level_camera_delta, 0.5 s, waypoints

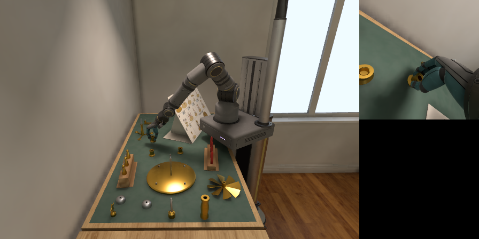R -159 567 1031, 0 100 0, -88 0 47, 14, tips 13 27 104, 20 51 105, 6 54 105. Base. Camera 1414, -1 40 92, 100 1 0

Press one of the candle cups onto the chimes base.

R516460389500471500486t501516495i498491497m499491497 B500500500
